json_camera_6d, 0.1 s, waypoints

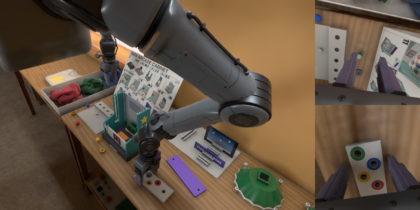R -42 280 791, -6 80 60, 67 -41 61, 74. L -265 -137 1133, -5 80 60, 71 -39 58, 38. Base. Camera 728, 6 -80 -60
{"right": {"position": [-0.042, 0.280, 0.791], "rotation": [-0.739, -0.440, 0.509, 0.671, -0.415, 0.615], "gripper": 0.074}, "left": {"position": [-0.265, -0.137, 1.133], "rotation": [-0.700, -0.455, 0.550, 0.713, -0.391, 0.583], "gripper": 0.038}, "base": [0.000, 0.000, 0.000]}

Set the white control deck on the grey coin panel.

{"right": {"position": [-0.042, 0.292, 0.800], "rotation": [-0.739, -0.439, 0.512, 0.672, -0.420, 0.610], "gripper": 0.074}, "left": {"position": [-0.265, -0.138, 1.132], "rotation": [-0.694, -0.460, 0.554, 0.718, -0.387, 0.578], "gripper": 0.039}, "base": [0.000, 0.000, 0.000]}
